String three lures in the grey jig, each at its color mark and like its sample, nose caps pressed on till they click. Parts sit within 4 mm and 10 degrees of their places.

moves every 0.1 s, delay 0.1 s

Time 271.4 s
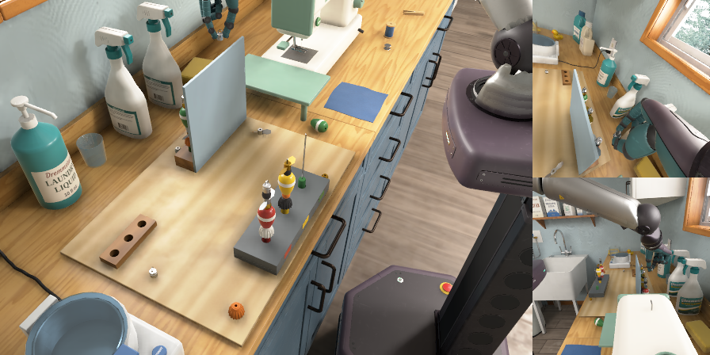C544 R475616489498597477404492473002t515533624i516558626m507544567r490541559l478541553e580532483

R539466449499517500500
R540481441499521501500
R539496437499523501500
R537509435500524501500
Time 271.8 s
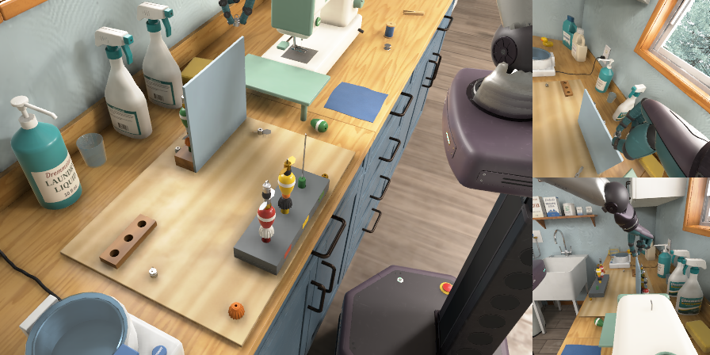C544 R488605472492597477401491494002t515533624i516558626m507544567r490541559l478541553e594517467

R535519435500525501500
R533526435500525501500
R532529436500525502500
R531530437501525501500
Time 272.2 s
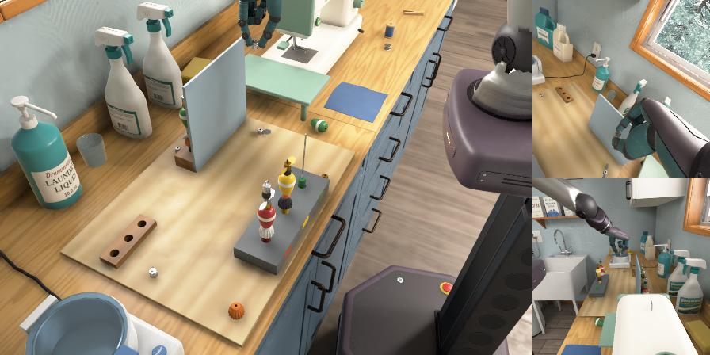C544 R497611452485597480402489519002t515533624i516558626m507544567r490541559l478541553e600509451

R530529438501525501500e498491457
R529528439500524500500e492494465
R529526440500524499500e487498479
R528525441499524497500
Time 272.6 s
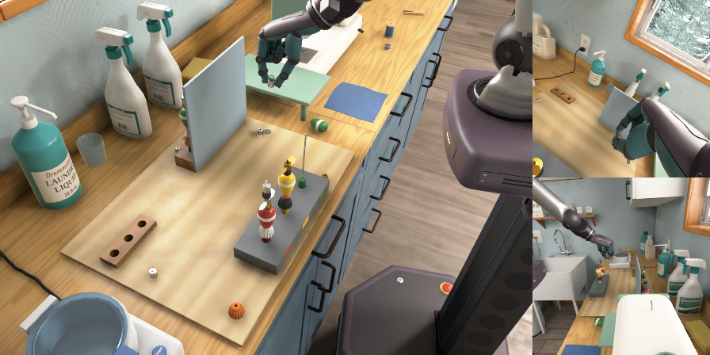C544 R505620433480597484411488544002t515533624i516558626m507544567r490541559l478541553e598507440

R525521442498523494500
R520518442496521492500
R514515449495517491500
R507513460495511493500
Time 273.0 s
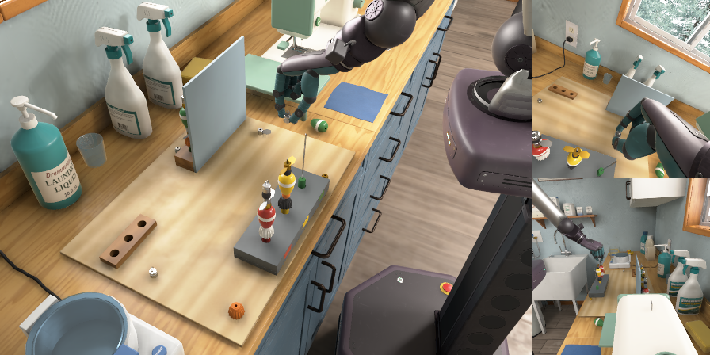C544 R511626415482597485423495563002t515533624i516558626m507544567r490541559l478541553e589509439

R502510474497507495500
R500506486
hold
hold
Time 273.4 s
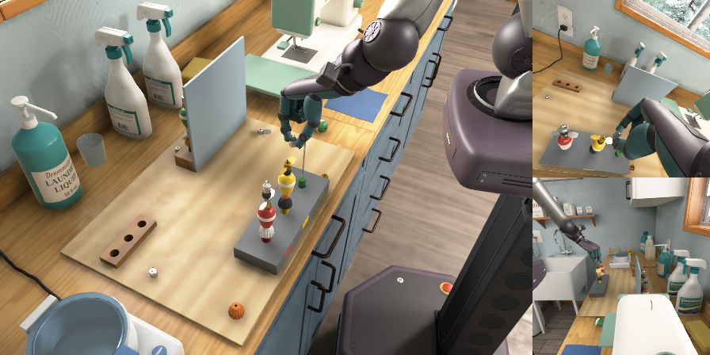C544 R511629409485598484426500568002t515533624i516558626m507544567r490541559l478541553e581511440

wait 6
R501500502
hold
hold
hold
hold
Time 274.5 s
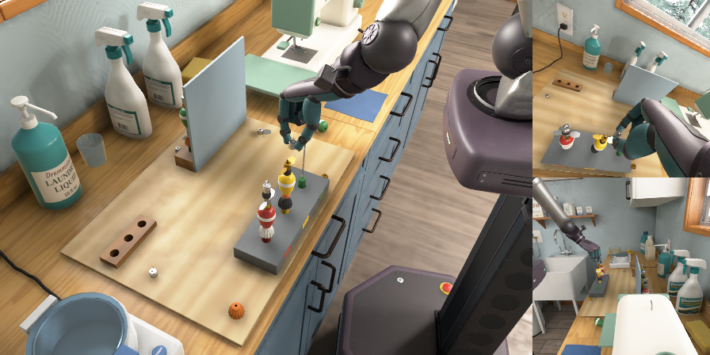C544 R511629409485598484426500568002t515533624i516558626m507544567r490541559l478541553e581511440

R500500498
R498502494
R496503490
R495504489
R496504492
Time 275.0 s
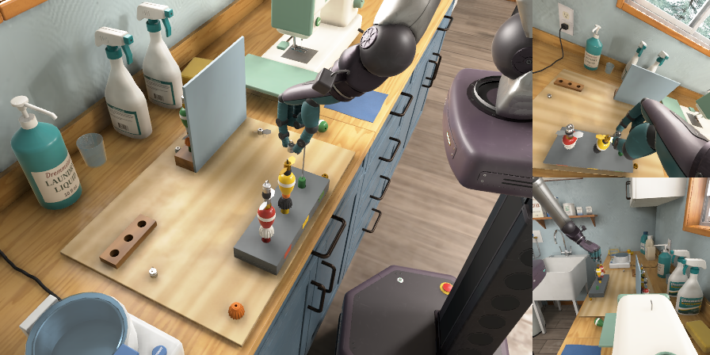C544 R510630406485598484426500568002t515533624i516558626m507544567r490541559l478541553e578512441

R499505496
R500504499
R501503500
R501504500
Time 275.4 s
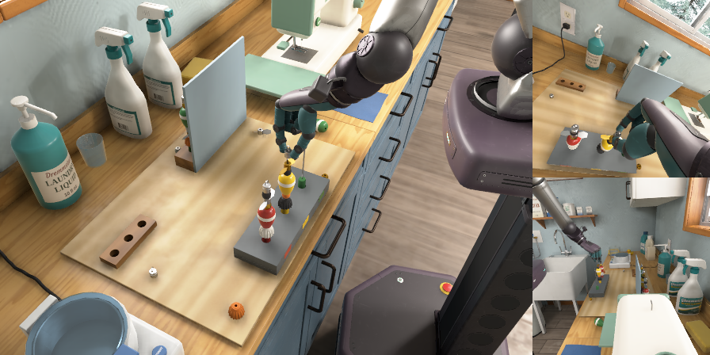C544 R509631405485598484426500568002t515533624i516558626m507544567r490541559l478541553e575514441

R501504500
R501505501t502507498
R501505501
R502504501
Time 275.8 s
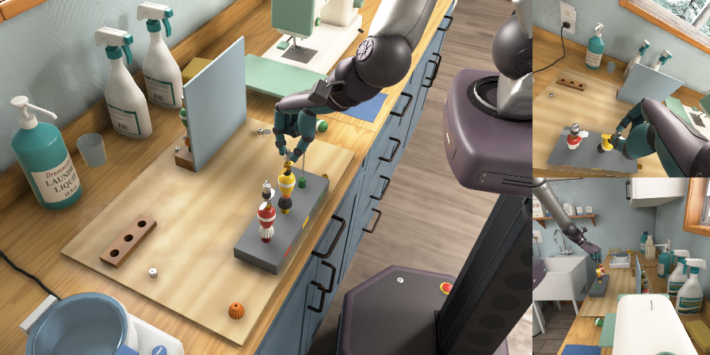C544 R509633405485598484426500568002t516534624i516558626m507544567r490541559l478541553e573514441

R502503501
hold
hold
hold
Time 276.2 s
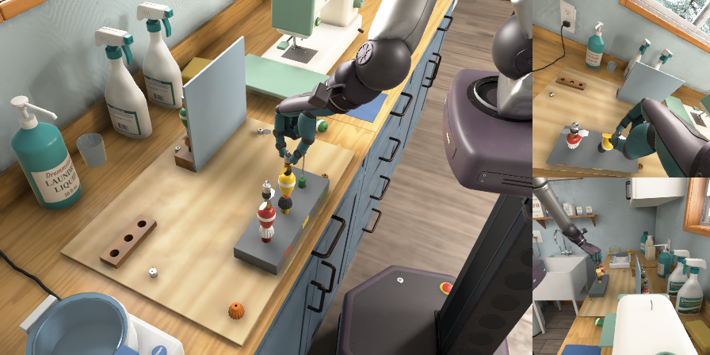C544 R509634405485598484426500568002t516534624i516558626m507544567r490541559l478541553e572515441

hold
Rt500504499i500497499
Rt500501500i500499500
Rt500498500i500502500
Rt500496500i500504500
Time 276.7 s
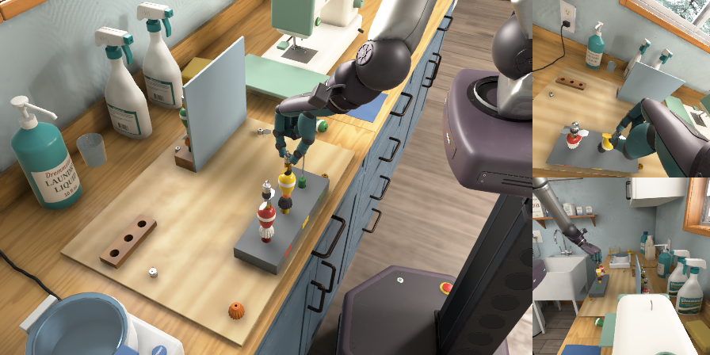C544 R509634405485598484426500568003t516533624i516559626m507544567r490541559l478541553e572515441

Rt500493500i499508500m500500502r500500501l500499501
Ri499507500r500500502
Rt499498500m500500502l500500502
Ri500501500m500500502r500500502l500500502
